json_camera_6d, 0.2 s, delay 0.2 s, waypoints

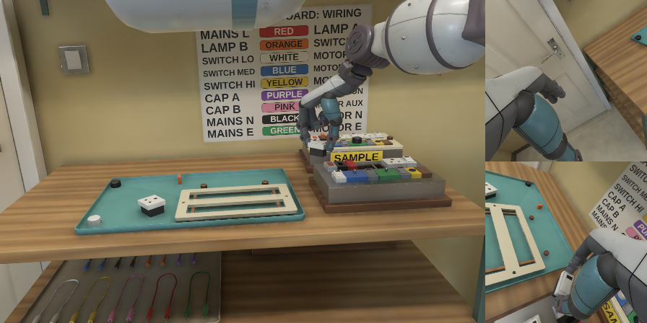R 187 -48 997, 4 96 29, -71 -17 69, 23, tips 21 28 153, 22 89 154, 9 55 79. L -788 -66 682, 4 95 30, 3 30 -95, 119, tips 21 14 152, 30 -130 154, 6 -130 154. Base. Camera 396, -4 -95 -30
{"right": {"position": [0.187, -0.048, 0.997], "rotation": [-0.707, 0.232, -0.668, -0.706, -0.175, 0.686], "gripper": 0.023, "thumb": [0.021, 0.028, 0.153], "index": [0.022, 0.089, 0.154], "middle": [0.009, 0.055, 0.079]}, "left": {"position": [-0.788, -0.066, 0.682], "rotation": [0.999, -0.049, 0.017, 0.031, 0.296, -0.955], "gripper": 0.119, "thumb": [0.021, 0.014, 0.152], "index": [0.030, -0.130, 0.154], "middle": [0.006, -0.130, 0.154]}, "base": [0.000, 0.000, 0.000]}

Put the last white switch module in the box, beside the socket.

{"right": {"position": [0.302, -0.049, 1.014], "rotation": [-0.971, 0.112, -0.209, -0.233, -0.274, 0.933], "gripper": 0.009, "thumb": [0.022, 0.044, 0.150], "index": [0.024, 0.073, 0.151], "middle": [0.009, 0.055, 0.079]}, "left": {"position": [-0.787, -0.065, 0.682], "rotation": [0.999, -0.049, 0.017, 0.031, 0.294, -0.955], "gripper": 0.119, "thumb": [0.021, 0.014, 0.152], "index": [0.030, -0.130, 0.154], "middle": [0.006, -0.130, 0.154]}, "base": [0.000, 0.000, 0.000]}
